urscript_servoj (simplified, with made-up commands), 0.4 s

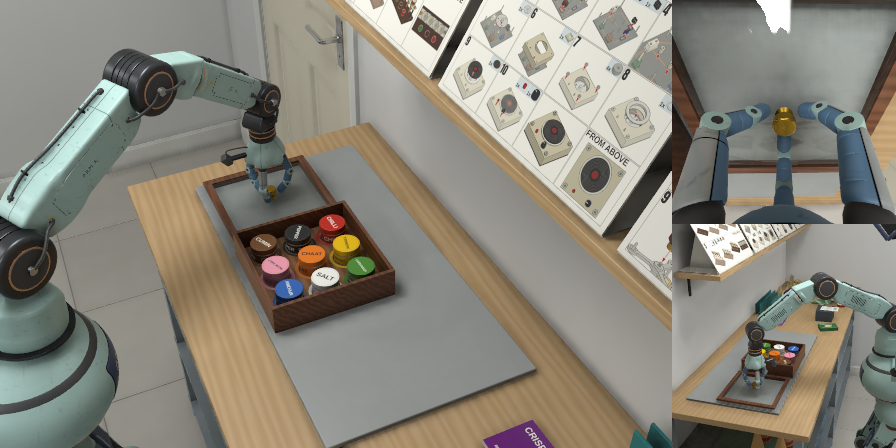R joints -30 54 70 -2 52 -29, 543 322 907, 1 2 -100, 49 87 2, 38, tips 0 -26 146, 24 13 146, -23 14 147. Torso joints 318. Base. Camera 123 -1206 2052, 28 73 -62, 92 -39 -5
servoj([-0.5252, 0.9355, 1.2151, -0.0339, 0.9132, -0.5121])
rq_move(188)
set_thumb([0.000, -0.026, 0.146])
set_index([0.024, 0.013, 0.146])
set_middle([-0.023, 0.014, 0.147])
set_torso([0.318])
set_base([0.000, 0.000, 0.0000])

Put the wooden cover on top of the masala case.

servoj([-0.5246, 0.9390, 1.2170, -0.0337, 0.9060, -0.5123])
rq_move(191)
set_thumb([0.000, -0.024, 0.147])
set_index([0.022, 0.012, 0.146])
set_middle([-0.021, 0.012, 0.147])
set_base([0.000, 0.000, -0.0003])
